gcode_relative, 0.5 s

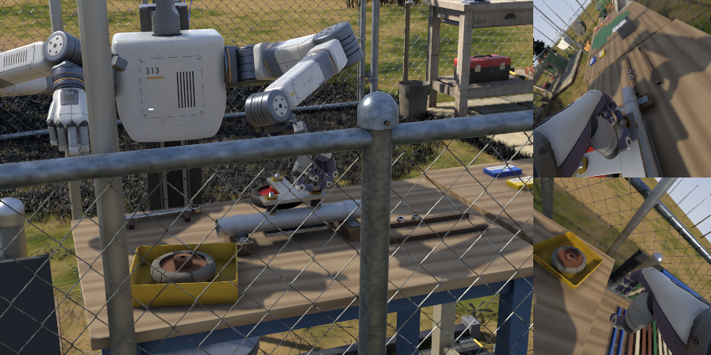R 609 -205 223, 0 0 -100, 100 0 0, 45, tips 15 17 124, 24 76 126, 6 77 125, -10 40 66, -21 39 59. L 573 275 103, 0 0 -100, 31 -95 0, 6, tips 18 -31 107, 18 -60 109, 7 -43 74, -9 -40 66, -22 -39 59. Base. Camera 2090 -86 651, -94 16 -31, 17 98 -2

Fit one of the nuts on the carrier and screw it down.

T1 G91 G1 X0.0 Y0.0 Z0.0 A0.0 B0.0 C0.0 S44.5
T2 G91 G1 X1.1 Y2.8 Z-0.5 A0.0 B0.1 C-39.4 S0.0
T2 M100 (thumb) 0.5 -6.7 -3.3
T2 M100 (index) 1.1 5.1 -3.8
T2 M100 (middle) 0.1 0.0 -5.1
T2 M100 (ring) -0.9 -0.2 -4.8
T2 M100 (little) 0.7 -0.1 -3.0
